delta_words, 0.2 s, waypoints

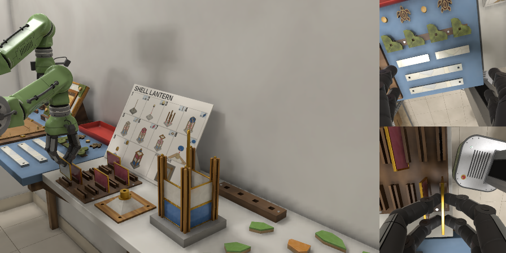R -388 473 1126, -1 100 0, -76 0 -65, 0, tips 18 -7 146, 18 8 146, -18 8 146, -18 -8 146. L -520 338 1403, 0 100 0, 47 0 -88, 126, tips 18 74 147, 18 -74 147, -18 -74 147, -18 74 147. Base. Camera 561, 0 30 95, 100 -1 0

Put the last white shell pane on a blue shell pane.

R right 18 up 35 near 10 cw 7t500509496i500487494m500488494r500513494 L right 0 tipaway 0 B500500500
